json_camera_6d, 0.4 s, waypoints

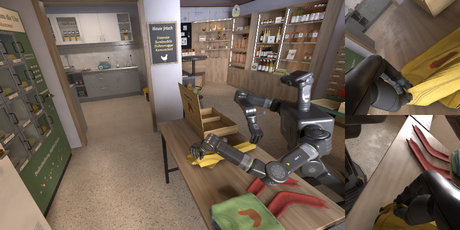R 569 184 1110, 4 87 50, 22 48 -85, 0, tips 15 35 125, 23 49 125, 3 51 126, -13 47 122, -28 49 109. L 168 258 1008, -3 87 49, 35 47 -81, 1, tips 17 -33 125, 26 -47 124, 5 -50 126, -12 -47 122, -28 -69 109. Base. Camera 1543, -6 -91 -42
{"right": {"position": [0.569, 0.184, 1.110], "rotation": [0.975, -0.146, 0.169, 0.219, 0.480, -0.850], "gripper": 0.000, "thumb": [0.015, 0.035, 0.125], "index": [0.023, 0.049, 0.125], "middle": [0.003, 0.051, 0.126], "ring": [-0.013, 0.047, 0.122], "little": [-0.028, 0.049, 0.109]}, "left": {"position": [0.168, 0.258, 1.008], "rotation": [0.937, -0.146, 0.318, 0.348, 0.466, -0.813], "gripper": 0.001, "thumb": [0.017, -0.033, 0.125], "index": [0.026, -0.047, 0.124], "middle": [0.005, -0.050, 0.126], "ring": [-0.012, -0.047, 0.122], "little": [-0.028, -0.069, 0.109]}, "base": [0.000, 0.000, 0.000]}

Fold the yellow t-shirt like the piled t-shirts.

{"right": {"position": [0.576, 0.214, 1.100], "rotation": [0.973, -0.147, 0.179, 0.229, 0.491, -0.841], "gripper": 0.000, "thumb": [0.018, 0.063, 0.114], "index": [0.019, 0.035, 0.119], "middle": [0.005, 0.043, 0.122], "ring": [-0.013, 0.047, 0.122], "little": [-0.028, 0.049, 0.109]}, "left": {"position": [0.176, 0.287, 0.998], "rotation": [0.942, -0.162, 0.295, 0.337, 0.478, -0.811], "gripper": 0.000, "thumb": [0.018, -0.060, 0.115], "index": [0.020, -0.035, 0.119], "middle": [0.005, -0.041, 0.121], "ring": [-0.012, -0.048, 0.122], "little": [-0.028, -0.068, 0.109]}, "base": [0.000, 0.000, 0.000]}
